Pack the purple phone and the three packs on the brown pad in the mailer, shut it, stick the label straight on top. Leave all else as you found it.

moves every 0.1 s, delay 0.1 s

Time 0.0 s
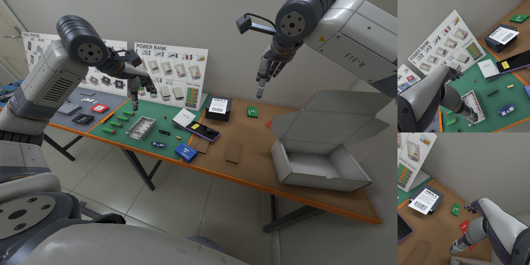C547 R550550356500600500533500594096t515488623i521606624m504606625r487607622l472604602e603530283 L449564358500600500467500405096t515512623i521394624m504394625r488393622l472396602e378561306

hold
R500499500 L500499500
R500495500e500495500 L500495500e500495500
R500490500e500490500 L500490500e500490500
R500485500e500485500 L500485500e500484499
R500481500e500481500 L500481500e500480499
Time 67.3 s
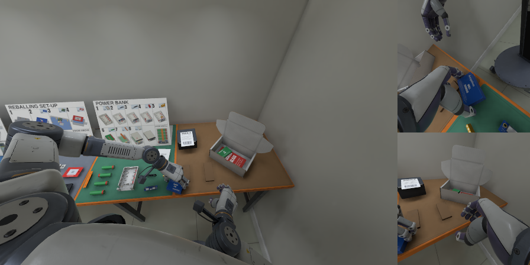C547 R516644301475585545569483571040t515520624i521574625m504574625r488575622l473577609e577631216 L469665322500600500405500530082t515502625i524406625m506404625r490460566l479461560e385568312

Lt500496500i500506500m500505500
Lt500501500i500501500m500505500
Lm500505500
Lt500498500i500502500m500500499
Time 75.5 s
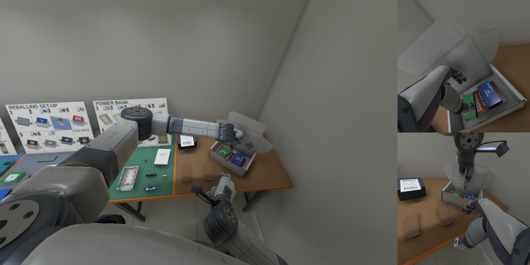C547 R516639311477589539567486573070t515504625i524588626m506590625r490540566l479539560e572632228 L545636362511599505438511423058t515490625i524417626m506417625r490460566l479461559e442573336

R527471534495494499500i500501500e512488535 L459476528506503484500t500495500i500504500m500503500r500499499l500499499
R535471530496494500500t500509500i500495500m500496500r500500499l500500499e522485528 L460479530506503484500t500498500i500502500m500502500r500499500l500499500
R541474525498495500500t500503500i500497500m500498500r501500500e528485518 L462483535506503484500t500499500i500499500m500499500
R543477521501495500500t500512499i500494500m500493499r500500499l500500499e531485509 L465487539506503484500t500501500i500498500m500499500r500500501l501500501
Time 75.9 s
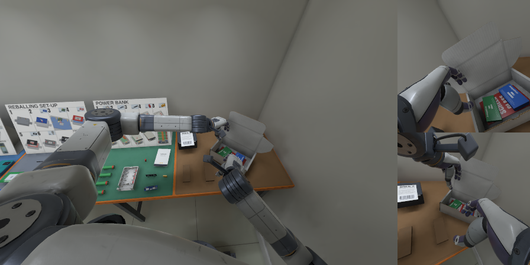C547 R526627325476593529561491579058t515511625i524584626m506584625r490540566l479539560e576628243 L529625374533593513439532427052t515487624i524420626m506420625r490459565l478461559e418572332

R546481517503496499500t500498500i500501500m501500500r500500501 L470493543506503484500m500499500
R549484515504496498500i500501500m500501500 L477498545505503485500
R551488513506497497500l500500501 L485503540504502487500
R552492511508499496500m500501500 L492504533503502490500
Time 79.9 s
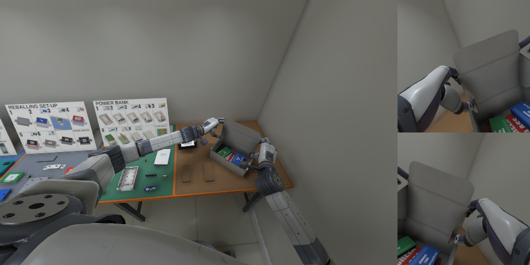C547 R570630350504569572543433561056t517511625i523582626m506582625r490540566l478539560e587627224 L531630380569570522451566443056t516488625i523418626m506418625r490459566l479461560e416600316

R492509490510498493500 L494509489509503492500i500501500
R492510490510499493500 L494510489509501492500
R492510489511500493500t501500499e475509481 L493511489510501491500
R491514487511500493500t501500499i501498499 L492514487510500491500t501500499
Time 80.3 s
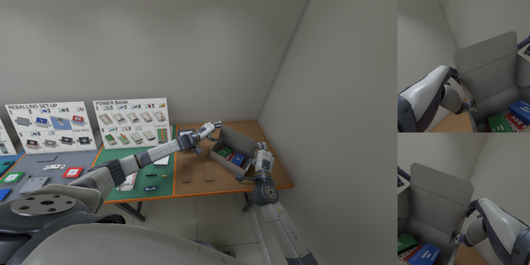C547 R567633346508558581534422552055t516512625i524583626m506582625r490540566l478539560e579630216 L528633376577558527457578454056t516489625i523418625m506418625r490459566l479461560e416610307

R491516487510500494500 L491516486509500492500
R490517487509500494500 L491518487508500493500i501501499
R492515489508500495500t500500501 L492516489507500494500t501500500
R495510493505500497500 L495511493504500496500i501501500
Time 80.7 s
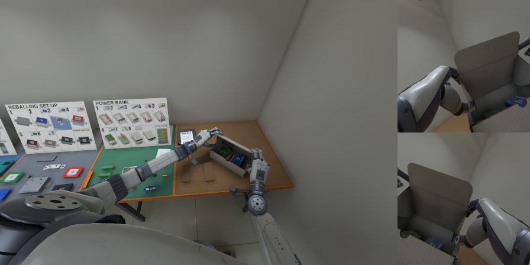C547 R563639342513545588526413541055t515512624i525583625m506582625r490540566l478539560e574632210 L525638372583545533467587464056t516489624i524418625m506418625r490459566l479461560e418619296

Ri499498501 L498504497t500500501
Ri499497501
Li500502500
Ri499497500 Lt501499500
R502498498499500502500t502490500i499508500m500510500 L500500500502501501500
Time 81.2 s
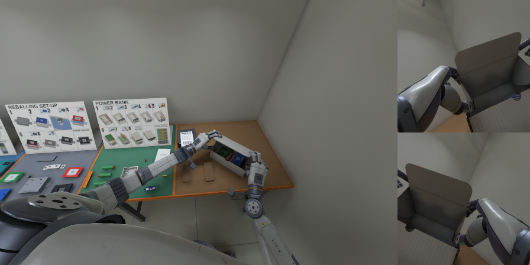C547 R562640340514542590525411538056t514512625i524582626m506582625r490540566l478539560e576631210 L524640370584543534469589466056t515489625i524418625m506418625r490459566l479461560e419621294

R507494494495500504500t502488500i499509500 L499499502503504504500i499502500
R512491492491500506500t502488499i500509500 L498499503505507506500
R515489493489501509500t499491499i500503500 L497498503506509508500t501499500i499503500
R515487496488501510500t497495499i501500500 L497499503507509509500
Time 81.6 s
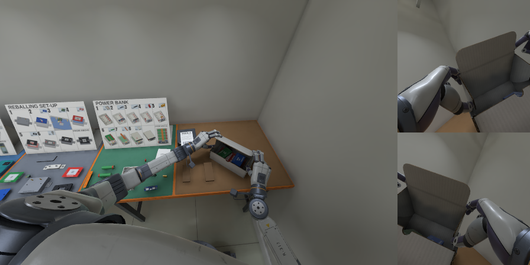C547 R565638338511551586531416546076t518500624i523592626m506591625r490540566l478539560e573632205 L523640371583546531461588474056t515488624i524417625m506418625r490459566l479461560e417616300

R512488502487501511500t497500500 L497499504506508508500
R509490507485501511500t498504500 L497500503504506505500t499500500i500504500
R507493509484501512500t499505500
R507493509484500512500 Li500505500
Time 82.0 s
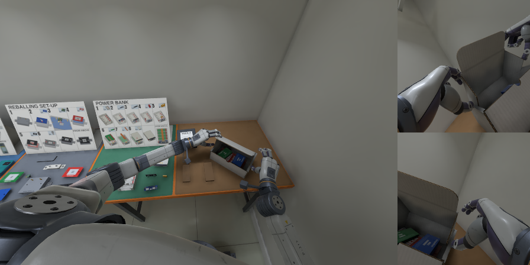C547 R570634339503567574544432559077t515500624i524591626m506591625r490540566l478539560e582629211 L522639372582551527451586485056t515488624i524417625m506418625r490459566l479461560e415611305

R507493509484500512500
R508493508484501511500 Li500506500
R507493508484501511500 L499501500500500501500
R508493509484501512500
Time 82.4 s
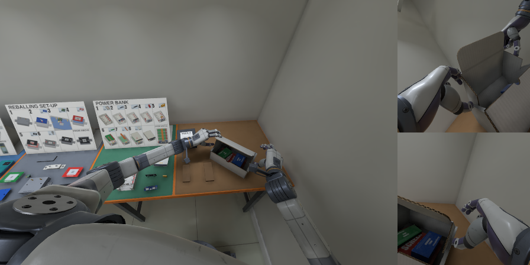C547 R572632342492580560553452570074t515502624i524591626m506591625r490540566l478539560e591625219 L522639372582551527451586485055t515488624i524417626m506418625r490459566l479461560e415611305

R508493509485501512500 Li499506500
R508493509485501512500
R508494510484500512500
R506496511484500511500 Li500506499
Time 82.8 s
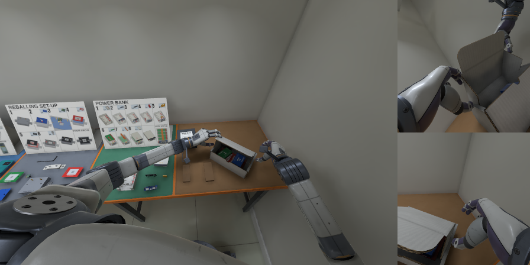C547 R575630344478588542560479577074t515502624i524591626m506591625r490540566l478539560e597621231 L522639372581552527450585485055t515488624i524417626m506418625r490459566l479461560e414611306

R503500513484499511500
R500504515484499510500
R497507516484498510500
R495509517484498510500
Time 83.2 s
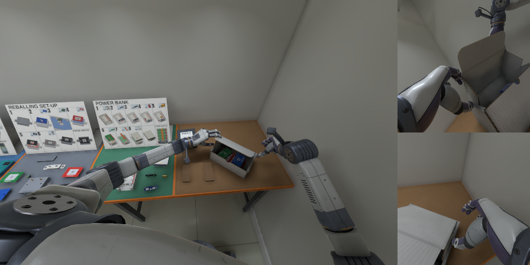C547 R576630349462591518560510579074t515502624i524591626m506591625r490540566l478539560e597615247 L522640372581552527450585485054t515488624i524419625m506418625r490459566l479461560e414611306

R495511517484497510500e495485533 Li499505500
R496511517485497510500
R496511517485498510500
R495511518484498510500
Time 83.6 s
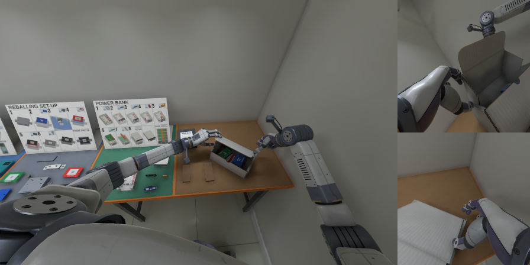C547 R574635355448585496554536576074t515502624i524591626m506591625r490540566l478539560e594609261 L522640372581552527450585485054t515488624i524419625m506418625r490459566l479461560e414611305

R495511518484497509500 Li500504500
R496511517484497509500
R496511516485498509500
R495511513488498508500 L497498503
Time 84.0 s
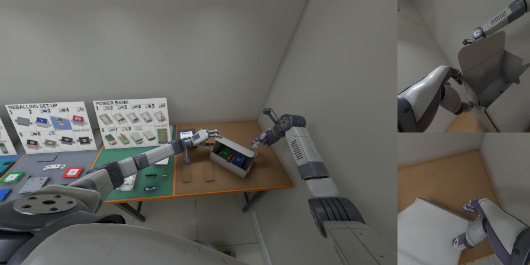C547 R572639362437573475544560567074t515502624i524591626m506591625r490540566l478539560e588599277 L522640372581552527450585485054t515488624i524419626m506418625r490459566l479461560e414611305

R492511508492499505500 L489493510i499504500
R490512503495500502500 L481488511499498499500
R488512500 L477485500497493499500i500501500
R489510499 L478484485495488499500i501497500
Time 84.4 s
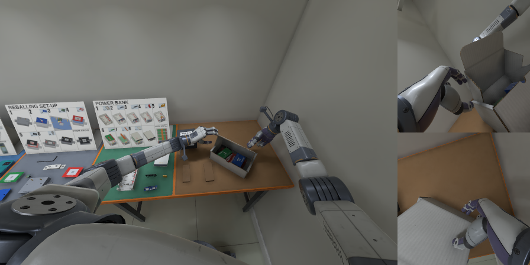C547 R568642364432566467538570561074t515502624i524591626m506591625r490540566l478539560e584594282 L518637375581552527451586484053t515488624i523422626m506418625r490459566l479461560e412609306

R492507498 L480483474494485499500i501496500
L482484467493483498500t500495500i500505500m500505500
Rt501501501 L485485465493483498500i500505500
L492484464494484500500t500495500i500505500m500505500
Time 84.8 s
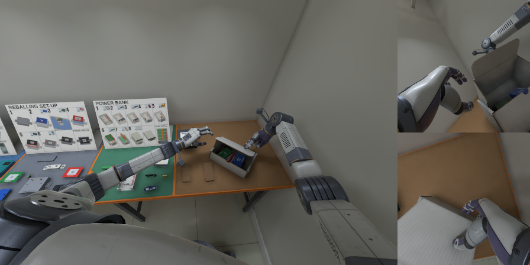C547 R566645364432565466538570560075t514501624i524591626m506591625r490540566l478539560e582595283 L508630365574554540458584465049t515486624i524423626m506421625r490459566l479461560e399615284

Rt501502501 L504481461496486503500t500496500i500506500m500505500
L517478459499488505500t500496500m500505500
L527477459501490506500t500496500i500506500m500505500e538527456
Rt502502500 L534478462501491506500t500496500i500506500m500505500
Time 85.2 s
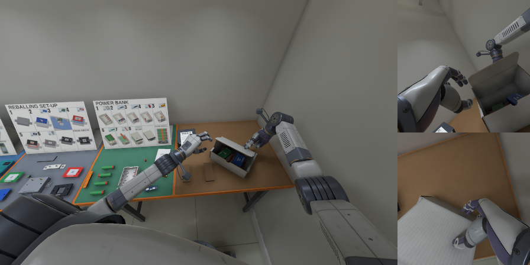C547 R566645364432565466538570560074t514502625i524591626m506591625r490540566l478539560e582595283 L509623351564558549462580454038t515481625i524429626m506427625r490459566l479461560e405624267

L540480467501492506500t500495500i500506500m500505500
L545482472501493506500t500495500i500506500m500505500
L547484477501495505500t500495500i500506500m500505500
L543489483501496504500t500495500i500506500m500505500e550506491
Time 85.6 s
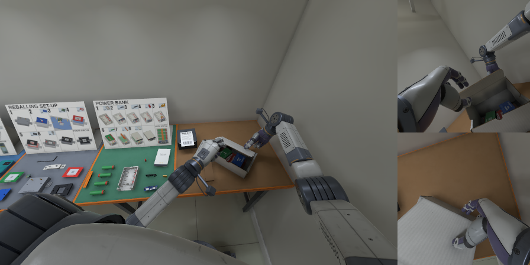C547 R566645364432566466538570560074t515502624i524591626m506591625r490540566l478539560e582595283 L527614336551563558461577450025t515475625i524437626m506434625r490459566l479461560e434634250

L530499495t500495500i500506500m500505500e526502506
L516506504500499501500t500495500i500506500m500505500e509501512
Rt500502500 L506506505t500495500i500507500m500505500e501501509
Lt500495500i500506500m500505500
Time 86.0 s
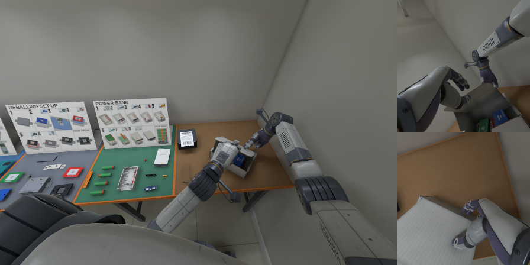C547 R566645364432566466538570560075t516502624i524591626m506591625r490540566l478539560e582595283 L537614334547564560460576449012t515469625i524444626m506440625r490459566l479461560e441635252

Lt500494500m500505500
Rt500503500 Lt500494500m500505500
Lt500494500m500505500
R500501499 Lt500494500m500504500
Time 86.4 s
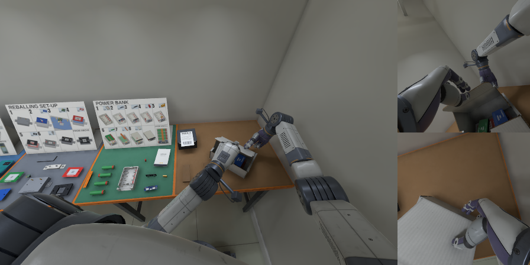C547 R566645364432566466538570560074t516502624i524591626m506591625r490540566l478539560e582595283 L538614334547564560460577449000t515462625i524449626m506446626r490459566l479461560e441635253

R500501498501499500500 Lt500491497i499504498m500504498r500500499l500500499
R499501497 L505501501500499500500t502480492i497510496m499509495r500500497l500500498e505500501
R499502497500498500500t498502501 L511502501500497500500t503473487i496513494m499513493l500500497e511500501
R499502497 L511504501500497500500t503477489i496512495m499511494r500500497l501500497e510500502
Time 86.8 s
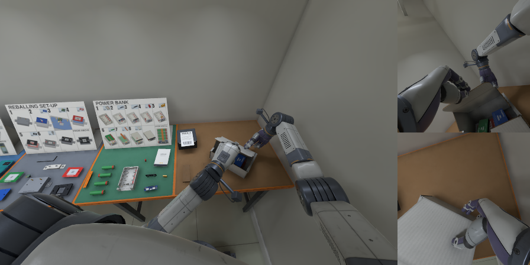C547 R566645364433566466537570561073t517503624i524591626m506591625r490540566l478539560e583596282 L538614334547564560460576449000t515457624i524450625m506450625r490459565l479461559e442635253

R500502497500499499500t497500500 L506507502501498500500t502487494i498508496m501506497r500500497e503500503
R500502496500499499500 L501510501501499499500t501498498i500503498m502499500r500500497l501500498e497500499
R499502496t496499499 L498512498502500498500t499502500i501502499m500498501r500500497l500500498e493500494
R499501497501499500500t496499500 L497514496503500498500m499498501r500500497l500500498e491500490
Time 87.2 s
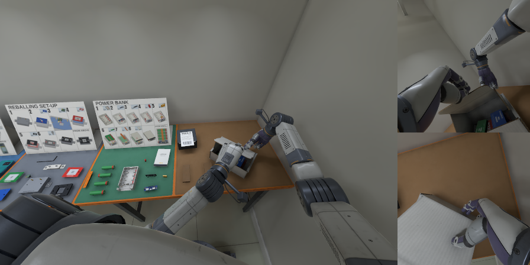C547 R565645363434566465537570561072t517504625i524591626m506591625r490540566l478539560e583596282 L541617335546564562463577448000t516455623i524449625m506452624r490460561l479461556e444635253

R500500499501499500500t496499500 L497516496504500498500t499501500r500499498l500499499e491499490
Rt498499500 L498518496504500498500r500499500e493499487
Rt501499500 L497518497504500497500e497498483
L498519497505500496500l500500501e503498477
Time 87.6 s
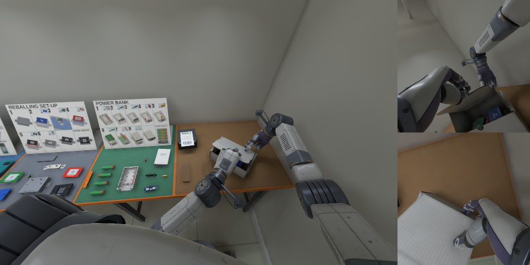C547 R565645362434566464536570562073t513503625i524591626m506592625r490540566l478539560e583597281 L540622334548559565465581453000t516455622i525448626m505450625r490459559l479460554e440635249

Rt502500500 L499519498505500496500e510497473
Rt501500500 L500520499505500496500t500493497i498505498m500503498e507498483
L502519501505500496500t500501500i499502500m500499500r500499498l500499498e492501508
L502519503506500496500r500499499l500500499e478503534
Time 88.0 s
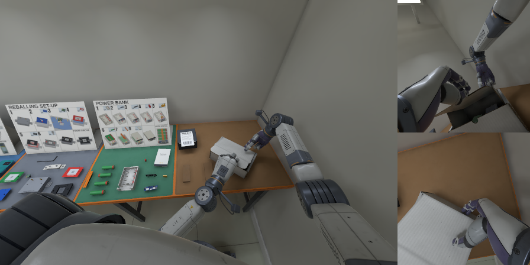C547 R565645362434566464536570562074t515503625i524591626m506592625r490540566l478539560e583597281 L540630333551552569470586458000t515455622i525449626m505450624r490459560l479460555e442634240

R501500502 L502518506506500495500e476502545
R501500503501500499500 L504517508506500496500r500500501l501501501
R501499501 L508516511504500497500
L510515514r500501501
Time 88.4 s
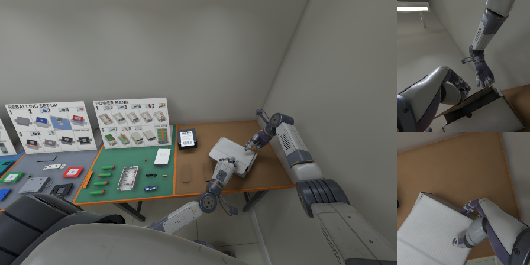C547 R566645363435567465537569563074t515503625i524591626m506592625r490540566l478539560e583597281 L541637335553542573475591466000t515456622i524449626m505450624r490458559l479460554e435635258

L511513515l500500501
R500501501501500500500 L510509513
R499501500503500499500 L505505507
R499501498505500497500 L500502501m501500500
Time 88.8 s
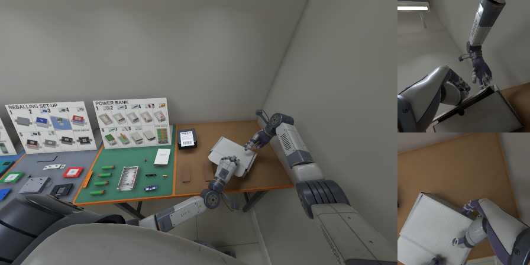C547 R566645363435567466537568563074t515503625i524591626m506592625r490540566l478539560e583598280 L545642341554541574476591467000t515457622i524449626m505450624r490459560l479460555e438634264

R499501497506500496500
R499501497507500496500 L499501498
R498502498506500497500
R499503498506500497500 L500502499
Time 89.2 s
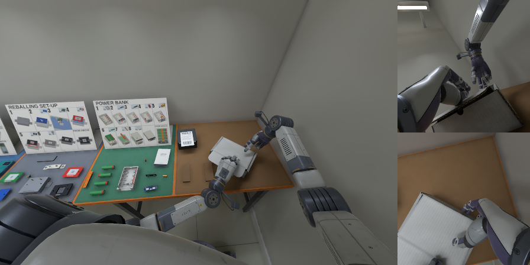C547 R565646362438573471540561568074t515503625i524591626m506592625r490540566l478539560e585602276 L545642340554541574476591467000t515457623i524449626m506450625r490459560l479460555e438634264

R498502498506500497500
R499502497506500497500 L499502499
R499501498506500497500 L499502499m500501500
R499502498506500497500 L499502499
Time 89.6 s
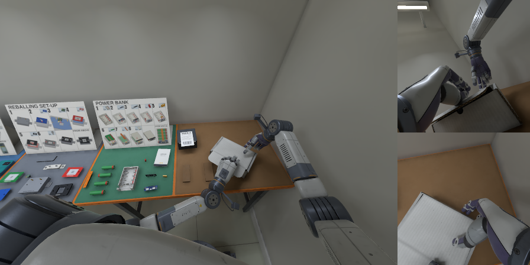C547 R565647361442579478543552574074t515503625i524591626m506592625r490540566l478539560e586607270 L545643340554541574476591467000t515457623i524449626m506450625r490459560l479460555e438634264

R498502498506500496500 L500502499
R499502498505500497500 L500502499
hold
hold
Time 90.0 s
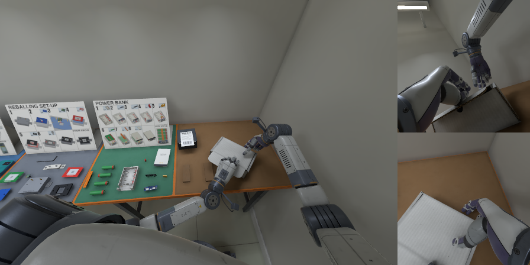C547 R565648361446583484545544578074t515503625i524591626m506592625r490540566l478539560e587610267 L545644340554541574476591467000t515457623i524449626m506450625r490459560l479460555e438634264

R500500500
hold
L499500500
L497493496499500501500
L494485492
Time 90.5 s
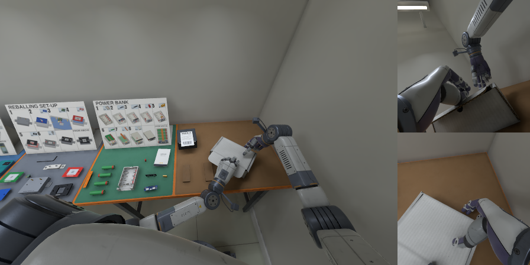C547 R565648361446583485545544578074t515503625i524591626m506592625r490540566l478539560e587610267 L544643339554542573475591466000t515457623i524449626m506450625r490459560l479460555e437634262

L490478486497500502500
L486476481496500503500e490499468
L482472475495500504500e484497469
L480470472494500504500e477495479
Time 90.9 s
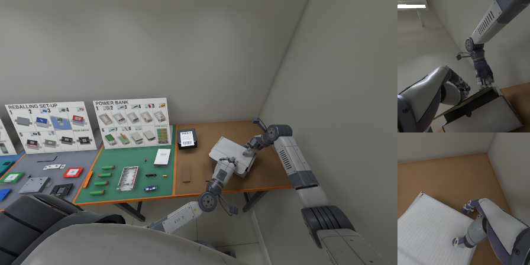C547 R565648361446582485545544578074t515503625i524591626m506592625r490540566l478539560e587610267 L538634332552548571472588461000t515457623i524449626m506450625r490459560l479460555e433634251

R500500501498500501500 L485465480493500505500e481497497
R501499502496500502500 L494461493492500506500i499502499e491499521
R502499503494500503500 L502461503493500506500e502501535
R502499504493500504500 L506467507493500505500e510501538
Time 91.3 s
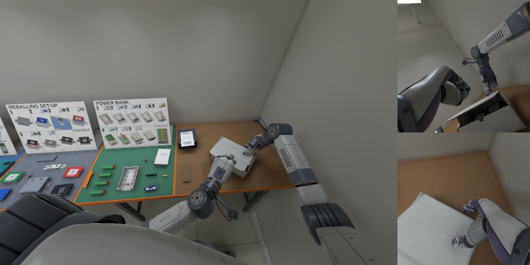C547 R565647361443580481544549575074t515502625i524591626m506592625r490540566l478539560e587608269 L535618327548559566466581452000t515457623i524450626m506450625r490459560l479460555e428634256

R501498503493500504500 L508479510495500504500e513500532
R501497503493500504500 L510494512496501503500e512500522
R501498502493500504500 L508502510e509500512
R501499502493500504500 Le504500504
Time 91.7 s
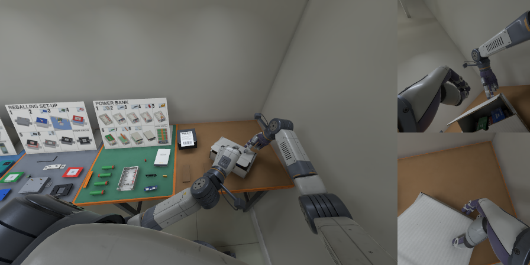C547 R565646362439574473540559570074t515502625i524591626m506592625r490540566l478539560e585603275 L538614331545565562462576448000t515457623i524449626m506450625r490459560l479460555e433634266

R501499502493500503500
R501498502493500503500
R501498502494500504500
R501499502494500504500
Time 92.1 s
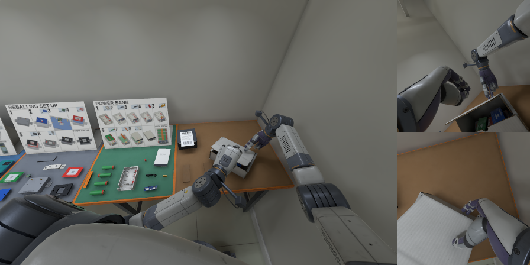C547 R565645362435568466537567564074t515502625i524591626m506592625r490540566l478539560e584599279 L538614331545564562462576448000t515457623i524449626m506450625r490459560l479460555e433634266

R501500501496500502500
R500500501498500501500
L500500500
hold
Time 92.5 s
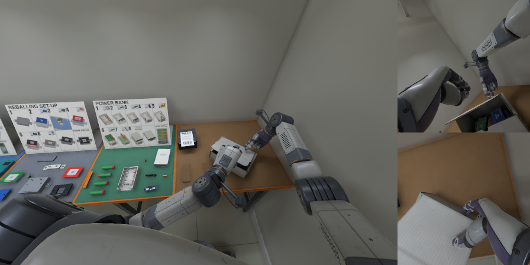C547 R566645363433564463535571561074t515502625i524591626m506592625r490540566l478539560e582595282 L538614331545564562462576448000t515457623i524449626m506450625r490459560l479460555e433634266

hold
L496506496503499498500
L492513490506499495500
L489519485509500494500e486500458
